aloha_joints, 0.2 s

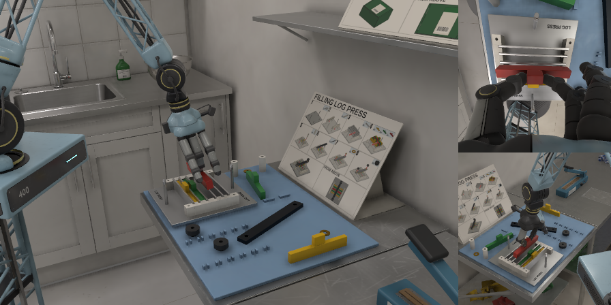R joints -67 26 -28 130 28 19 69, 459 350 937, 16 7 -98, 62 -79 4, 26, tips 0 -25 175, 30 94 176, 0 24 177, -30 106 172. Torso joints 523. Camera 896 -880 1489, -24 90 -37, 97 24 -4
[-1.166, 0.456, -0.480, 2.268, 0.482, 0.327, 1.202, 0.17, 0.000, -0.025, 0.175, 0.030, 0.094, 0.176, 0.000, 0.024, 0.177, -0.030, 0.106, 0.172, 0.523]

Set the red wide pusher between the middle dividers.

[-1.142, 0.474, -0.451, 2.273, 0.505, 0.300, 1.187, 0.07, 0.000, -0.009, 0.169, 0.030, 0.094, 0.176, 0.000, -0.001, 0.167, -0.030, 0.108, 0.170, 0.523]
